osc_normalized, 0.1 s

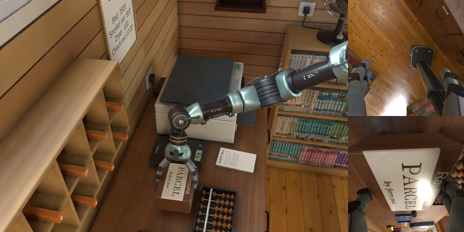R 505 -509 90, 26 30 -92, -74 67 1, 114, tips 0 -67 146, 12 65 147, -12 64 147. L 315 324 462, 0 0 -100, 0 -100 0, 126, tips 0 75 145, 12 -74 147, -12 -74 147. Camera 886 135 1026, -39 -66 -65, -85 53 -3

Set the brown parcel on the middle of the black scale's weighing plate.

[-0.014, -0.017, 0.039, 0.000, 0.023, -0.118, -0.57, 0.000, 0.000, 0.000, 0.000, 0.000, 0.000, 0.000, 0.000, 0.000, 0.000, 0.000, 0.000, 0.000, 0.000, 0.000, -1.00, 0.000, 0.000, 0.000, 0.000, 0.000, 0.000, 0.000, 0.000, 0.000]
